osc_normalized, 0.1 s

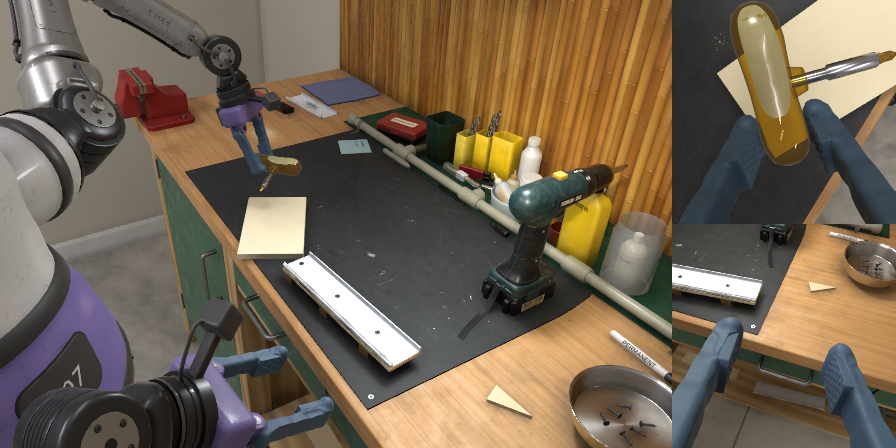R 430 9 1071, 44 77 -46, 81 -57 -17, 56. L 170 593 985, 32 -3 -95, -6 -100 1, 28. Camera 571 -353 1513, -22 81 -55, 97 26 0

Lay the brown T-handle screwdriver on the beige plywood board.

[0.000, 0.000, 0.000, 0.000, 0.000, 0.000, -0.11, -0.002, 0.004, -0.052, 0.000, 0.000, 0.000, 0.99]
